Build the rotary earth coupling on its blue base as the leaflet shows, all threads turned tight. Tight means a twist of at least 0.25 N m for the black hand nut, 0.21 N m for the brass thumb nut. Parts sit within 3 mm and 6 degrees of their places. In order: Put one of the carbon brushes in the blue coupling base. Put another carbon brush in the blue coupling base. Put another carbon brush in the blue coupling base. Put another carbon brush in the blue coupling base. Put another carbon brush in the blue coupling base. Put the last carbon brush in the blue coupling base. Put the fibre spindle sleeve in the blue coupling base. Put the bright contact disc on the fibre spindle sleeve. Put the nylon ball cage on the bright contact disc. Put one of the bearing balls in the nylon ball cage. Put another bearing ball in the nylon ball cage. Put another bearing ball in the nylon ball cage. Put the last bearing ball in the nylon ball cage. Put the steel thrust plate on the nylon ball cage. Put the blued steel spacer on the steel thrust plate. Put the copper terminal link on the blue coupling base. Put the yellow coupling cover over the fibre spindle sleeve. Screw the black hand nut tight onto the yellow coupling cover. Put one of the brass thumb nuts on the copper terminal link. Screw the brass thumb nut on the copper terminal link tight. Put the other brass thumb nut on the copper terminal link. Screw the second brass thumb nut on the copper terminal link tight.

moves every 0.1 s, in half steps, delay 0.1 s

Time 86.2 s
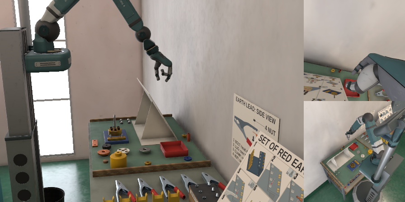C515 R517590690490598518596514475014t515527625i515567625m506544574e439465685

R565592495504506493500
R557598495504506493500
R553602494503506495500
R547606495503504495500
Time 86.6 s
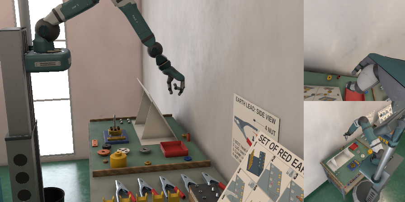C515 R532608689494598520595512471014t515527625i515567625m506544574e453483684

R542608496501504494500
R538608495501504494500
R532608495501504494500
R528610494501504494500
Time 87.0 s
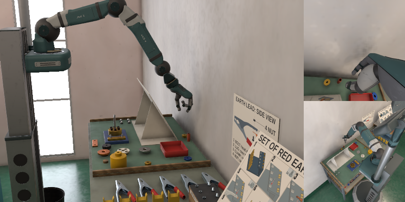C515 R541629688497597522594511468014t515527625i515567625m506544574e463505684

R522598495
R513582497
R505556497500502498500
R500526498
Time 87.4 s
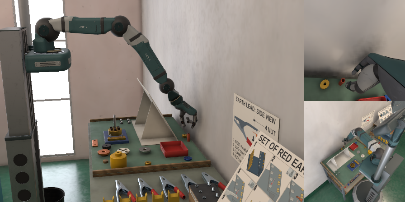C515 R547649687499597523594509467014t515527625i515567625m506544574e466526683

hold
R498502500
hold
hold
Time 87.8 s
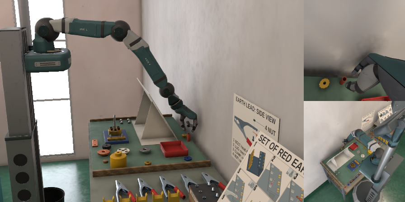C515 R547653687499597523594509466014t515527625i515567625m506544574e466530683

R503514513500498500500
R506528526500496500500
R505536522500496500500
R502534507
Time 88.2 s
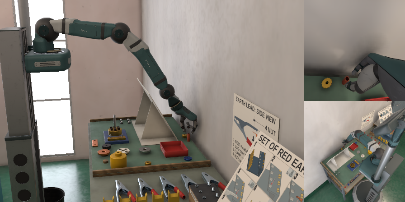C515 R547656690499597523594509467014t515527625i515567625m506544574e465533685

R500522500
hold
hold
R500500500t500506500i500496500
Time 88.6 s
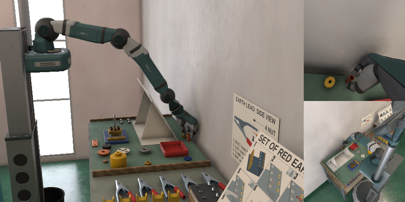C515 R548660691499597523594509468014t515527625i515567625m506544574e465539685

hold
Rt500506500i500496500
Rt500505500i500495500
Rt500505500i500495500
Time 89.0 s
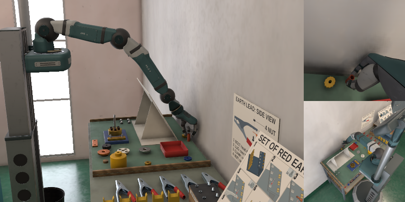C515 R548660691499597523594509468007t515532625i515563625m506544574e465539685

Rt500503500i500497500
Rt500504499i500497499
Rt500508497i501493497m500500497
hold
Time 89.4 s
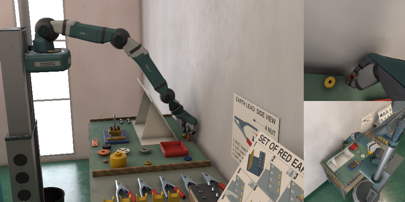C515 R548660691499597523594509468004t515534625i515562626m506544574e465539685

Rt501509497i502491497m500500497
Ri501491498m500500497
Rm500500497
Rm500500497
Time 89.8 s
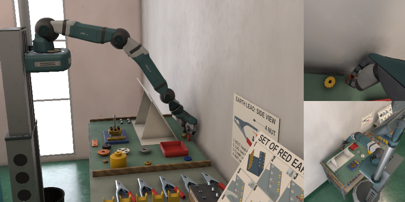C515 R548660691499597523594509468003t515535624i516561625m507544571e465539685

hold
Rm500500497
R498496500
R493476502
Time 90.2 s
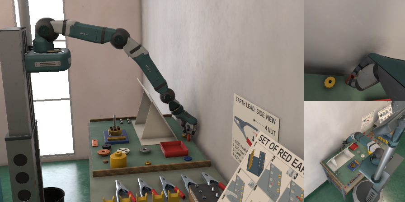C515 R548660691499597523594509468003t515535624i515561626m507544567e465539685

R486452505m500500497
R469430511500498500500
R451418517500496500500
R441414521500496500500m500501498
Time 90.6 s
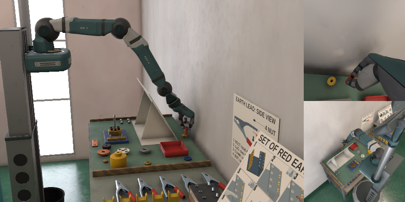C515 R543649692499597523595508469003t515535624i515561626m507544564e466527686

R439412522500494500500
R437412524500494500500
R435412523500494500500
R437412524500494502500
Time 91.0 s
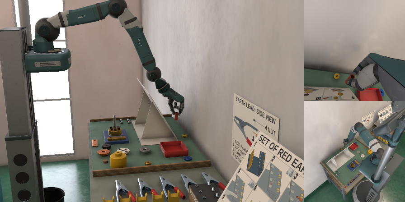C515 R530631696500597523596507472003t515535624i515561626m507545562e462503688

R436410526500494502500
R436410526500494502500
R437412524500494500500
R437412524500494500500
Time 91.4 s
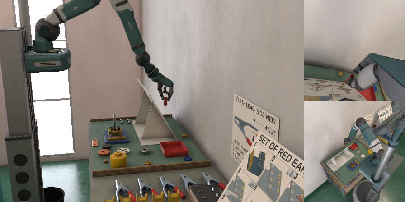C515 R517612701499597523597506476003t515535624i515561626m507545562e453483690

R437412524500494502500
R435412523500494502500
R432414525500492502500
R430416524500492500500
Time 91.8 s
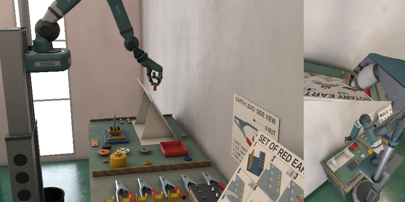C515 R504594705499597523598506480003t515535624i515561626m507545562e439465692

R426426523500492500500
R419470521500490500500
R418518517498490500500
R429560514500492502500
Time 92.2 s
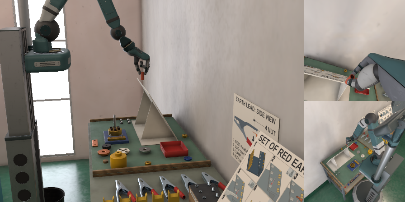C515 R487584709499598522599504486003t515535624i515561626m507545562e422453692

R442584511500494502500
R445596507500494500500
R445598507500494500500
R442594509500494500500
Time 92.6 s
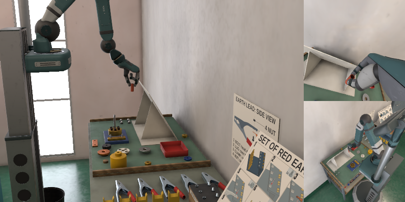C515 R475601711498598521599504490003t515535624i515561626m507545562e432460696

R440588510500494500500
R444574509500494498500
R455560508500494498500
R472534506
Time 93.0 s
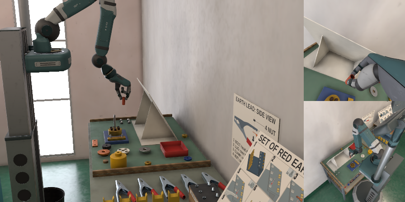C515 R463618713497598521600504495003t515535624i515561626m507545562e448477702

hold
hold
R500500500
B499500500
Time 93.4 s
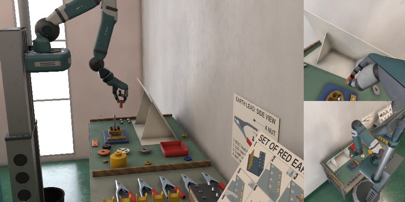C515 R461621713497598521600504496003t515535624i515561626m507545562e451483704

B492500500
B481500500
B476500498
B482500496
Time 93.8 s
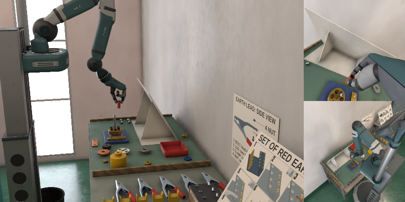C515 R456621713497598521600504497003t515535624i515561626m507545562e447483704

hold
hold
hold
hold
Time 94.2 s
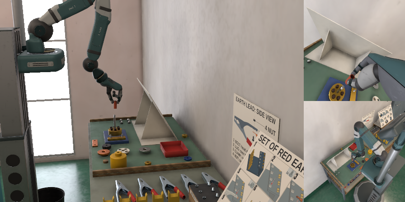C515 R454621711497598521600504495003t515535624i515561626m507545562e443483702

hold
hold
hold
hold
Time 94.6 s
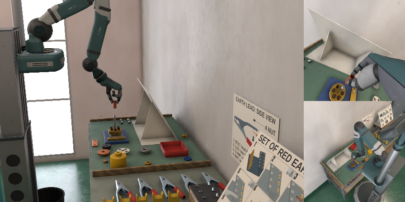C515 R453621712497598521600504496003t515535624i515561626m507545562e443483702

hold
R498502500498500508500
R500506500496500516500
R498508500497500512500
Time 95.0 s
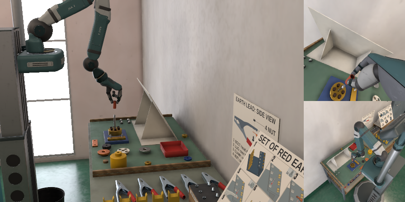C515 R453621712494598520600507496003t515535624i515561626m507545562e443482702

R493508496
R491508496503500488500
R491510496505500479500
R492520498505500479500
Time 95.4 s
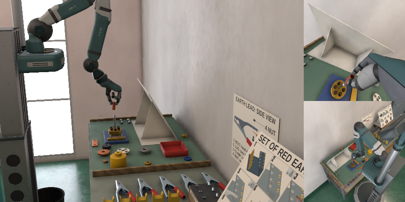C515 R451623711495598521600506496003t515535624i515561626m507545562e444484702

R496530499503500486500
R498524500
R500510500500500498500
hold
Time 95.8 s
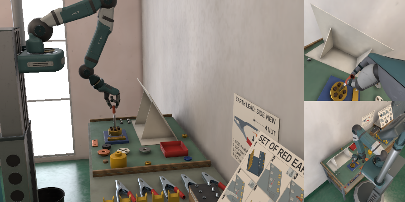C515 R451628711503597523600498496003t515535624i515561626m507545562e449494704

hold
R500504500
R502508500
R502510500
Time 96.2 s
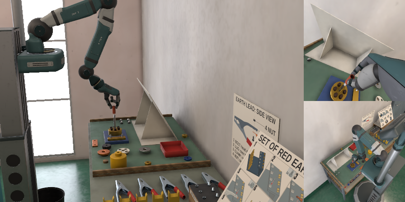C515 R451628711503597523600497496003t515535624i515561626m507545562e449495704

R500512500
R500512500
R500510500
hold
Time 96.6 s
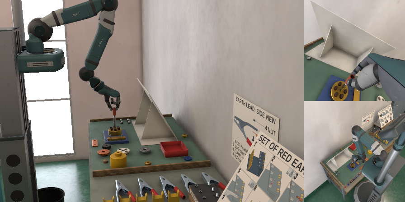C515 R451631711504597523600497496003t515535624i515561626m507545562e450498704

hold
hold
R500524500
R500548500
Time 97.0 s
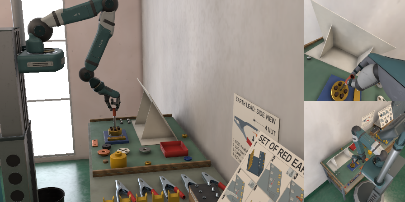C515 R451631711504597523600497496003t515535624i515561626m507545562e450499704

R500564500
R500566500t501507498i501490497
R500562498
R500552498t501506499i501493498
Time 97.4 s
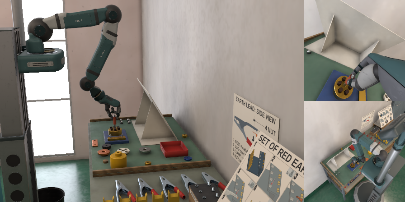C515 R451645711503597523600497496003t515535624i515561626m507545562e454512705

R500530500t500502499i500498499
Rt500499500i500501500
Rt500497500i500503500
Rt500495500i500505500
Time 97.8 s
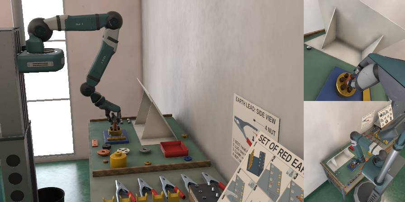C515 R451650711503597523600497496005t515533624i515562626m507545562e455519705

R500500498t500496500
Rt500497500m500499503
Ri499500500m500498507
Rt500499500i500499500m500499509
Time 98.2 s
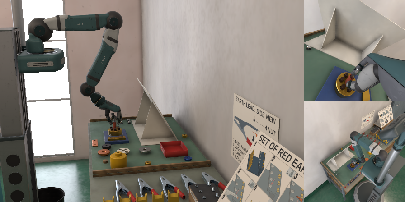C515 R451650711504597523600497496011t515529624i515566626m507544564e455519705

Ri500499500m499500507
Rm499500505
hold
Rm500500502
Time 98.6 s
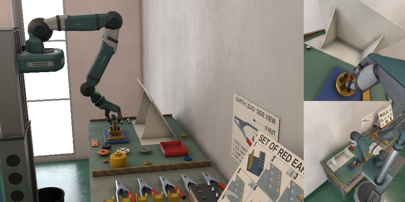C515 R451650711504597523600497496011t515528624i515566626m506543573e455519705

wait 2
R500472500
R500446500
R500434500
R498438500
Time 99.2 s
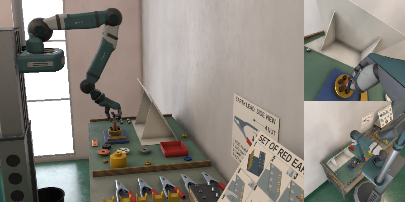C515 R452644711504597523600497496011t515528624i515566626m506543574e454513705

R498460500
hold
hold
hold
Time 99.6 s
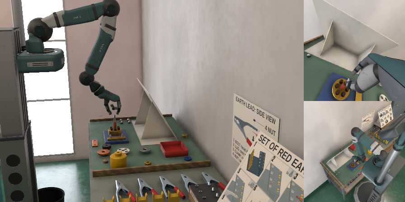C515 R451636711504597523600497496011t515528624i515566626m506543574e452504704

Rt500498500i500502500m500500501
Rt500490502i500512502m499501512
Rt500476502i502525502m498515535
Rt500466500i506533500m498537547
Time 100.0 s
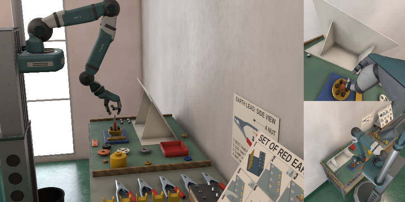C515 R451636711504597523600497496020t515523626i515573627m506543581e452504705

Rt500469497i506526497m499558538
Ri507516497m502544517
Ri504507498m502528502
Rm502512499
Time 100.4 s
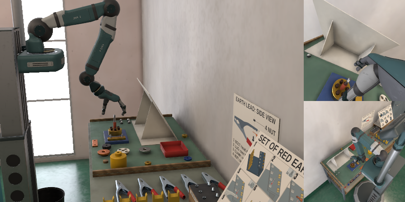C515 R451636711504597523600497496096t515489623i523605625m505597626e452504705

hold
hold
hold
R497506470498506500500t500504501i500499500m500498500
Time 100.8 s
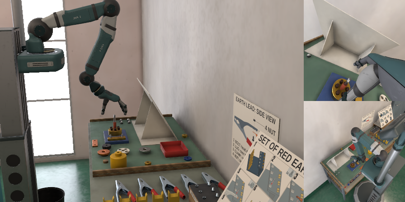C515 R451636711504597523600497496096t515488623i524603625m506606625e452504705

R495512437494512501500t500517502i500490500m500488500
R492518416491518502500t500516501
R490522407489520502500i500493499m500489500
R490526405489520502500t500502500i500499499m500495500
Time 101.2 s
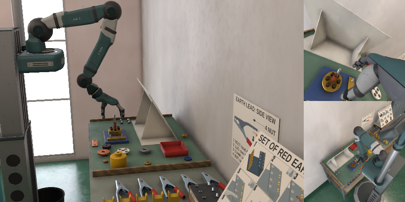C515 R450639698505598518599498486076t515503625i524592626m506595625e455507695

R490528405489522502500t500501500i500497500m500495500
R491532401489522503500t500504500i500499500m500499500
R491534401489522503500t500508500i500498500m500498500
R489536403488522505500t500501500
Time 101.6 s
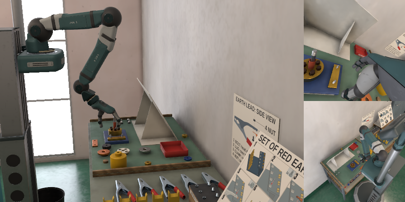C515 R448645678505599510596498472069t515506625i523590626m506591625e456514675

R490536405490522506500t500497500
R490538407490520506500t500496500i500499500m500499500
R491538411491518504500
R491534428493514504500
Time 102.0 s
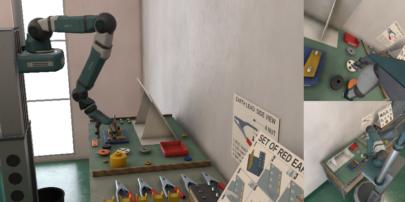C515 R446653659502600503591499458069t515505625i523589625m506589626e452520655

R493524445495510505500
R495512468
R499504487
hold
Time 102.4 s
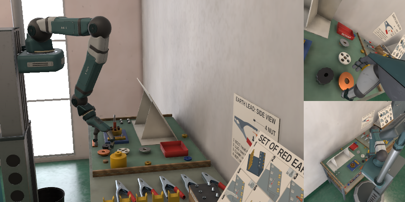C515 R444658650500600500588500452069t515505625i523589625m506589626e447523644

hold
R498516500
R498532500
R498536500
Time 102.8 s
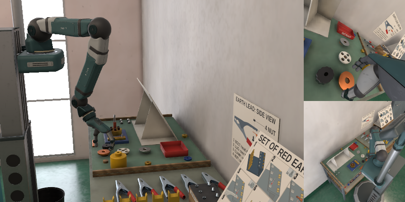C515 R444660650500600500588500452069t515505625i523589625m506589626e447525644

R500530500
R500518500
hold
hold
